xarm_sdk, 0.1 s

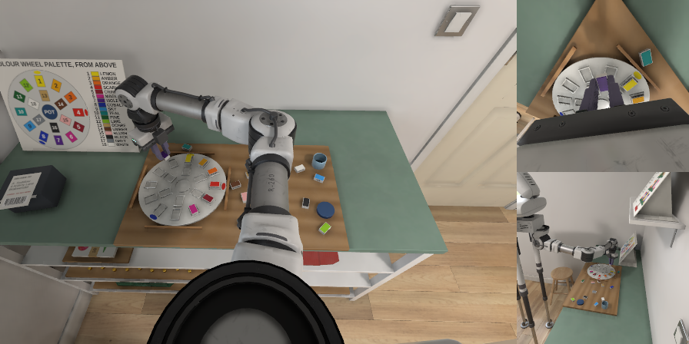R 789 227 83, 1 0 -100, 73 -68 1, 18. Base. Head -7 53. Camera 244 -9 668, 60 -7 -80, -12 -99 0
arm.set_servo_cartesian([789.1, 227.4, 83.1, 179.6, -0.7, 47.1])
arm.set_gripper_position(137)
base.move(0.0, 0.0, 0.0)
head.move(-6.9, 53.1)

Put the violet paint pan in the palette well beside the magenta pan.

arm.set_servo_cartesian([748.0, 219.4, 82.1, 180.0, -0.4, 36.6])
arm.set_gripper_position(0)
